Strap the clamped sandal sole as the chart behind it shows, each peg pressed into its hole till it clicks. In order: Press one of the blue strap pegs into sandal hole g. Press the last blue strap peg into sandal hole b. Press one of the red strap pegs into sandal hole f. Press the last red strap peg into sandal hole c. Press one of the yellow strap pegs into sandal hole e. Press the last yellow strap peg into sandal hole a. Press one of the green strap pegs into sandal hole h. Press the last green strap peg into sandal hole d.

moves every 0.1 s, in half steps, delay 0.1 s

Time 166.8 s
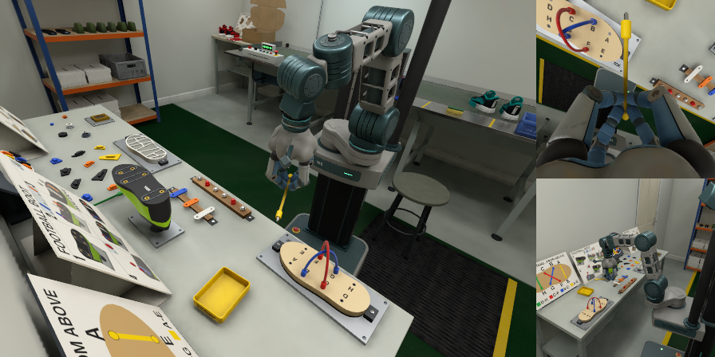C534 R520599394503599514447490584013t500484656i515500656m500516656r483500656e571516436

hold
hold
Ri497500499
hold
hold
Rr504500499
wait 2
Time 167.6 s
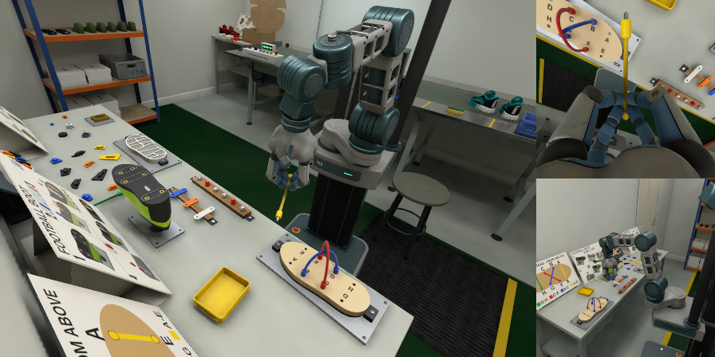C534 R520599394503599514447490584013t500484656i515500656m500516656r483500656e571516436

hold
hold
hold
hold
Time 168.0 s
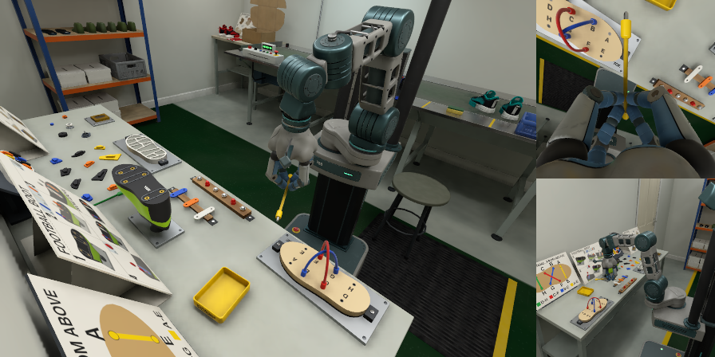C534 R520599394503599514447490584013t500484656i515500656m500516656r483500657e571516436

hold
hold
hold
Rt500501500
